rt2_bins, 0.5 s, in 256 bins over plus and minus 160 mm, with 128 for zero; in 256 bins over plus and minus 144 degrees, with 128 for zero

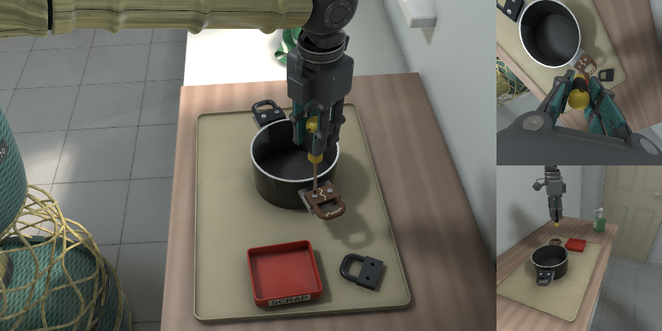R 832 -66 240, 0 -1 -100, 78 -62 1, 27. Camera 845 -688 836, -13 67 -73, 99 14 -5

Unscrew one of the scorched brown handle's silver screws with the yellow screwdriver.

0 127 128 128 128 128 111 215
